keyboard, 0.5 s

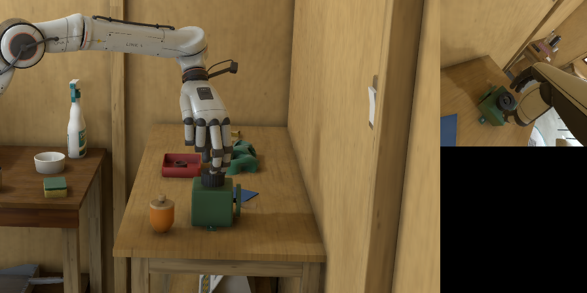R -3 573 1676, 0 100 0, 32 0 -95, 67, tips 21 23 176, 34 110 178, 9 111 178, -14 55 91, -30 55 84. Camera 726, 1 30 95, 100 -3 0

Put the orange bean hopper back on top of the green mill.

> a57 f1 s38 q25 z12 thumb 0 -5 0 index 0 5 0 middle 0 4 0 ring 0 0 1
